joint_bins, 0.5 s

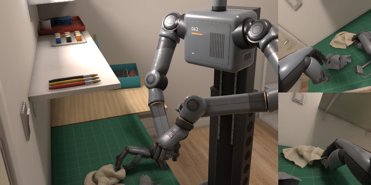R joints 33 7 -84 44 -35 -89 158, 597 -85 810, 74 -20 -64, 36 -68 64, 0, tips 17 44 121, 24 55 124, 6 56 123, -13 53 121. L joints 34 57 -61 114 26 -55 57, 554 133 929, 0 -1 -100, -96 28 0, 41, tips 17 -18 124, 26 -76 125, 6 -76 125, -15 -76 121. Torso joints 757. Base. Camera 1253 767 1581, -63 -68 -38, -72 69 -6

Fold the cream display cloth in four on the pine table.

128 130 129 131 128 127 126 0 128 128 128 128 128 128 128 128 128 128 127 128 128 128 128 128 128 128 128 110 128 128 128 128 128 128 128 128 128 128 128 128 128 128 128 128
